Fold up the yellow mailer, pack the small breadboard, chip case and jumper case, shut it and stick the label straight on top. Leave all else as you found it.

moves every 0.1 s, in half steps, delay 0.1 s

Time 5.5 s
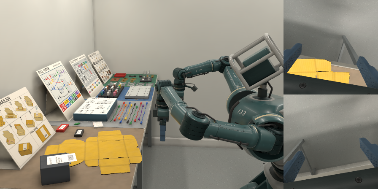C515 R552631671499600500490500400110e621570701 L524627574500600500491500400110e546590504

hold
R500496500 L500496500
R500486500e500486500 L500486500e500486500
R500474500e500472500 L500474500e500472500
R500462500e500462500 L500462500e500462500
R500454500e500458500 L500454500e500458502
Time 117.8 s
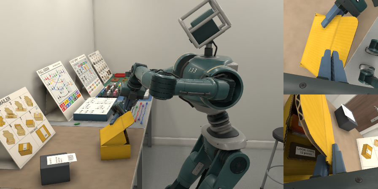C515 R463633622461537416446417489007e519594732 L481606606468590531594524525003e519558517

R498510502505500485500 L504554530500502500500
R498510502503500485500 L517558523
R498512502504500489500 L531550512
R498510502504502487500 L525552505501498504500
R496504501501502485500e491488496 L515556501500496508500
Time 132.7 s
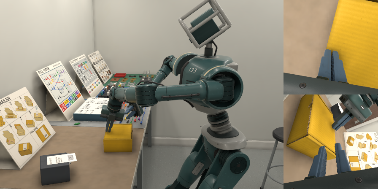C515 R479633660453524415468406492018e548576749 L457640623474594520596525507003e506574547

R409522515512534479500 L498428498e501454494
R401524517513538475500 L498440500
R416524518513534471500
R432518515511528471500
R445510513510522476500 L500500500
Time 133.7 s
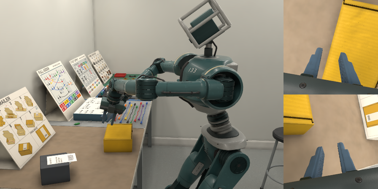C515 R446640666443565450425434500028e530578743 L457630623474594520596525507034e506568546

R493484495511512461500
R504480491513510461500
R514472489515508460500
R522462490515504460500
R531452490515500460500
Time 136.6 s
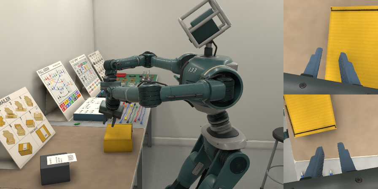C515 R458619662500597476400500497028e510567729 L458631623480585548595529489034e509571534

Re500496500 L487478474538516529500e534520432
L478472461537508536500e538522434
L471468446534500540500e542518435
L466470431527492544500e549520436
L461468416521484547500e551518439
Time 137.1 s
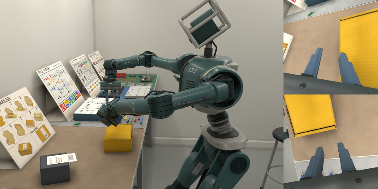C515 R458618662500597476400500498028e510567729 L454625613466556576581558493034e519576516

L461472402513476548500e558518440
L462482387505468546500e559516446
L466484378496462544500e560510450
L476492374491460536500e557506456
L482500365483458530500e558506460
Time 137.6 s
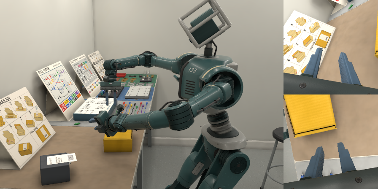C515 R458618662500597476400500498028e510566729 L444618586431526567548586516034e534580500

L491506371480460524500e551502468
L498508386479464518500e544504475
L505508401478468512500e537502481
L508508417481472508500e531498484
L508506437487480505500e522498490
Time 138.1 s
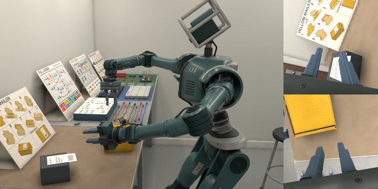C515 R458618662500597476400500498028e510566729 L442620555409518537524596513034e548581492

L506508458490486502500e517502493
L504504479
L501500494498498500500
hold
hold
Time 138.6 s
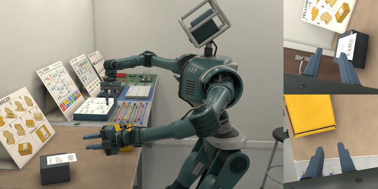C515 R458618662500597476400500498028e510566729 L444621542404518521520598506034e552581490

hold
hold
hold
L500500502
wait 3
L500528500
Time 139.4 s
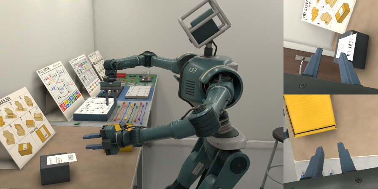C515 R458618662500597476400500498028e510566729 L444621543404518521520598506034e552581490

L500556500
L500568500
L500564502502500500500
L500540500
hold
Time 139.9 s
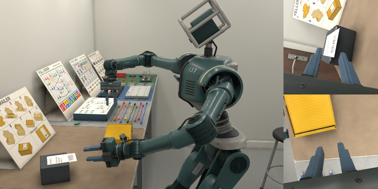C515 R458618662500597476400500498028e510566729 L444635543404518522520598507034e550589492

hold
hold
L477504507
L451508511
L441510513
L447510512
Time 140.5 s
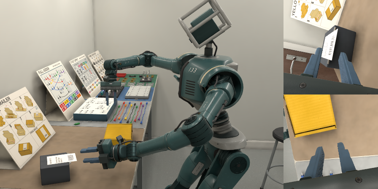C515 R458618662500597476400500498028e510566729 L438637544404518521520598507034e546591495

L469506508
L490502502
hold
L500500498500498500466
L500500500
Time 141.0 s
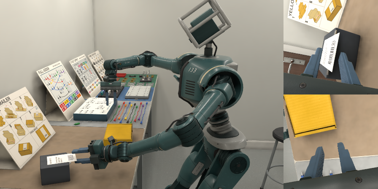C515 R458618662500597476400500498028e510566729 L431638546404518522520598507034e540593499

hold
hold
hold
hold
hold
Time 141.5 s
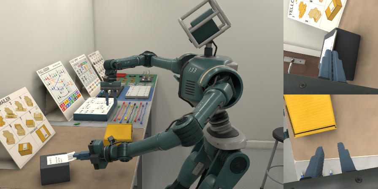C515 R458618662500597476400500498028e510566729 L431638546404518521520598507001e540593499

hold
R503524473 L506488501
R507546450 L513476504
R507534462 L518472507
L518464507
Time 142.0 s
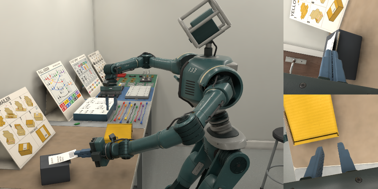C515 R459624656501597476400500497028e508568727 L433634546404518521520598507000e541591498

L522438508
L532422516
R500500500 L542448549500506500500e506460489
L551490586500510500500
L555508605500510500500
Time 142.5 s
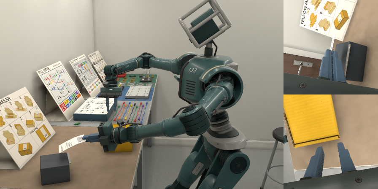C515 R459625655500597476400500498028e507568726 L442621554404518523520598507000e544581493

L557512607500510500500
L559510605500512500500
L557510603500512500500
L557510603500512500500
L557510605500512500500
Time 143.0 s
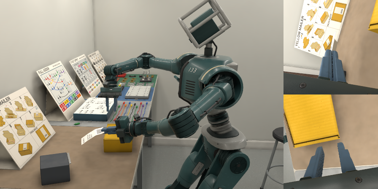C515 R459625655500597476400500498028e507568726 L458624583407518533521598504000e536586500

L557510605500512500500
L557508605500510500500e442516566
L557510603502510500500e441512575
L557510603502512500500e448518579
L557510603500512500500e450516589
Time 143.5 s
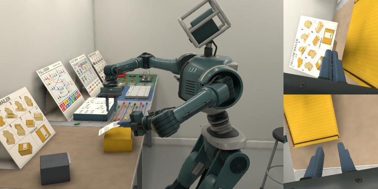C515 R459625655500597476400500498028e507568726 L474627612411518543521598502000e522592516

L554508598500510500500e456514590
L532504559500506500500e478512555
L512504520
hold
hold
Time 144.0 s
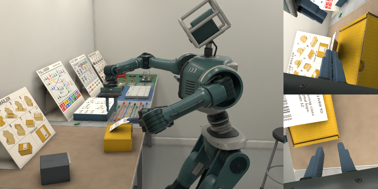C515 R459625655500597476400500498028e507568726 L483628629414518548521598501000e514596533

hold
hold
R509508464498500502500 L500516502500500490500
R520518425499500504500 L501532506500498478500e494492509
R523522410501500506500 L499534504501498471500e488476511
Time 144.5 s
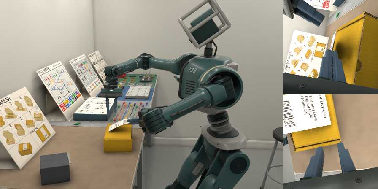C515 R460626650499597475400499498028e506569725 L483631629415523548527596501000e514596533

R523524416500500508500 L496530501502500469500e490470502
R518542435500500508500 L498524498501500471500
R512560457499500506500 L498516498499500476500
R506552478 L498508500
R501534494 L500502500501500496500
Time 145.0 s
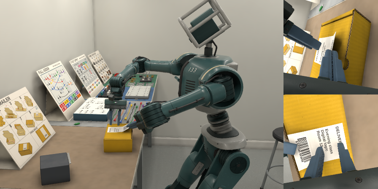C515 R465637632494597476400493498028e498572714 L482637629423543547550587502000e512590533

R500524500
R500522500 L500500500
R500518500
hold
hold
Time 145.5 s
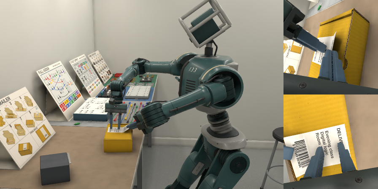C515 R465641632493597475400493498028e498574713 L482638629424544547551586502000e512590533

L498496500500500502514
R498516500500500490500 L498492500
R498516500501500482500 L502488498
R498514500501500485500 L520480486
L539470468
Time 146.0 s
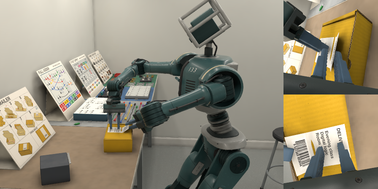C515 R465641632502597475400501498027e497575712 L483636629423543548550587502014e512589533

L530462445
R500514500 L510458425
R500504500 L482470408
R504492501500500500500 L460486398498500500540
R529486501 L451494393498500500540
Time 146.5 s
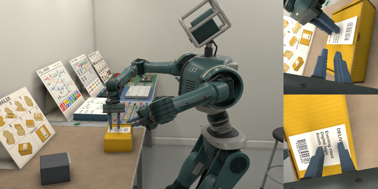C515 R465641632502597476400502498028e496575711 L485626610423543547550587502014e519580516

R553484502e510484518 L456494400500500500540
R549498503 L474496438500500500540
R531514502 L490498480500500500537
R513522502
R504522501500500502500
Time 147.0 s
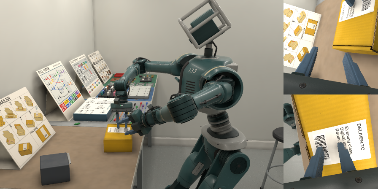C515 R475641632502597476400501498028e498573715 L478625593423543548550587502055e535573499

R502516500500500512500
R502512500499500518500
R502496500499500506500
R503476504500500492540
R502444520500500492540
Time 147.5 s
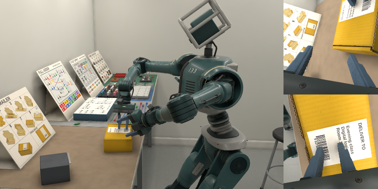C515 R475640632495597476400494498028e499574716 L478625593423543547550587502070e534573499

R508424541500500498539 L502500500
R515430568
R519448588
R521456598e575486571
R521458598e583488570
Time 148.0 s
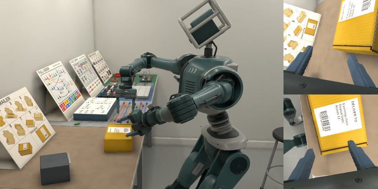C515 R479624649496597475400496498070e510568729 L478625593423543548550587502070e534573499

R523458597
R522462592502500498500
R513478557
R504494520
hold
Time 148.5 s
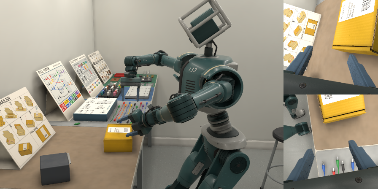C515 R484615670497597475400496498070e530567743 L478625593423543548550587502070e534573499

hold
hold
hold
hold
hold
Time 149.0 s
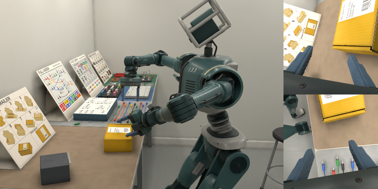C515 R484615670497597476400497498070e530567743 L478625593423543547550587502070e534573499

hold
hold
hold
